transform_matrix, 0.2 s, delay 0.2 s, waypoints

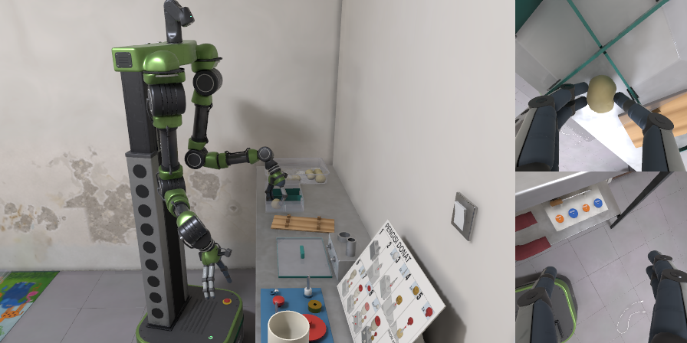R 321 -439 803, 32 -28 -91, -16 -96 24, 126, tips 0 -75 146, 12 74 147, -12 74 147. L 406 207 844, 0 -3 -100, 87 -49 2, 36, tips 0 27 146, 12 -26 147, -12 -26 147. Base. Camera 717 -1535 1672, -21 91 -36, 98 22 -1
right matrix: 0.934 -0.164 0.318 0.321 -0.073 -0.957 -0.280 -0.439 0.350 0.238 -0.906 0.803; gripper: 0.126; thumb: 0.000 -0.075 0.146; index: 0.012 0.074 0.147; middle: -0.012 0.074 0.147
left matrix: 0.492 0.870 -0.001 0.406 0.870 -0.492 -0.035 0.207 -0.031 0.016 -0.999 0.844; gripper: 0.036; thumb: 0.000 0.027 0.146; index: 0.012 -0.026 0.147; middle: -0.012 -0.026 0.147
base: 0.000 0.000 0.000

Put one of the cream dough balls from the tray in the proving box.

right matrix: 0.937 -0.158 0.311 0.321 -0.070 -0.958 -0.277 -0.438 0.342 0.238 -0.909 0.803
left matrix: 0.491 0.871 0.003 0.406 0.871 -0.491 -0.031 0.208 -0.026 0.017 -1.000 0.885; gripper: 0.059; thumb: 0.000 0.038 0.146; index: 0.012 -0.037 0.147; middle: -0.012 -0.037 0.147
